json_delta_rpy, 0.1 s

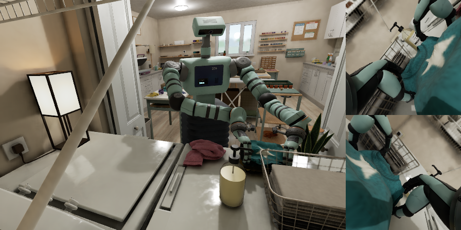R 602 -28 51, 36 -15 -92, 90 -20 39, 48, tips 13 7 104, 17 68 105, 4 67 105. L 673 100 51, 33 -23 -91, -62 67 -40, 47, tips 13 -8 105, 17 -67 105, 3 -67 105. Base. Camera 1133 -371 470, -93 11 -35, 14 99 -6

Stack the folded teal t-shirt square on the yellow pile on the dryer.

{"right": {"position": {"x": -1.7, "y": -3.0, "z": 0.5}, "grip": 0.48, "thumb": {"thumb_x": 0.6, "thumb_y": 4.2, "thumb_z": 0.0}, "index": {"index_x": 0.0, "index_y": -3.1, "index_z": 0.0}, "middle": {"middle_x": -0.1, "middle_y": -2.0, "middle_z": 0.2}}, "left": {"position": {"x": 1.8, "y": 2.9, "z": 0.4}, "grip": 0.48, "thumb": {"thumb_x": 0.0, "thumb_y": -4.9, "thumb_z": -0.5}, "index": {"index_x": 0.0, "index_y": 3.0, "index_z": 0.0}, "middle": {"middle_x": 0.0, "middle_y": 2.8, "middle_z": -0.4}}}
